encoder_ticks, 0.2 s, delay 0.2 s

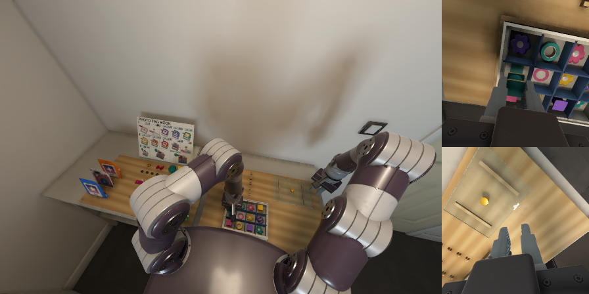R joints 25 49 -8 108 0 31 15, 443 -367 1025, 1 0 -100, -64 -77 0, 20. L joints -34 20 57 94 -1 8 34, 305 23 925, 1 0 -100, 0 -100 0, 26. Torso joints 837. Base. Camera 19 15 1712, 65 14 -74, 21 -98 0
2332,2604,1953,3278,2050,2401,2214,20,1660,2276,2701,3114,2042,2143,2440,26,837,0,0,2048

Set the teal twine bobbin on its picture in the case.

2332,2604,1954,3278,2051,2400,2213,20,1654,2276,2702,3115,2051,2144,2438,0,837,0,0,2048
